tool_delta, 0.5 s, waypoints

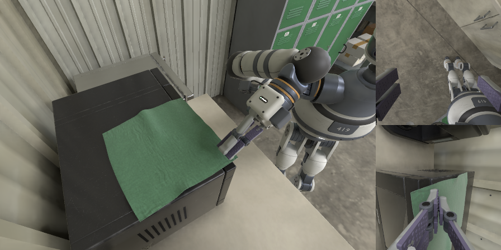R 77 357 227, -68 60 -44, -51 -80 -31, 0. L 749 390 163, 0 100 0, -96 0 28, 120. Camera 662, -2 77 63, 100 3 0

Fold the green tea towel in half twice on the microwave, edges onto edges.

R514452460467494502536 L500500500500500500500
